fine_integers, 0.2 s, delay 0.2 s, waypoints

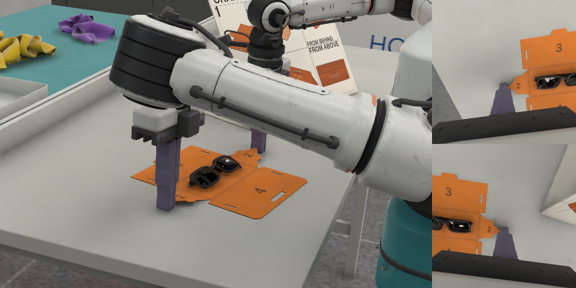R 460 -243 13, 0 -2 -100, -7 -100 2, 0. L 482 61 14, 0 3 -100, -7 -100 -3, 0. Base. Camera -27 906 515, 42 -83 -37, -88 -47 6
46032,-24311,1334,31145,-1159,18,0,48156,6099,1353,-31136,1020,58,0,0,0,0

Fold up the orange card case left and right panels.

46074,-23523,2796,32398,-1106,101,0,48038,5296,2822,-32425,1166,74,0,-60,-4,3
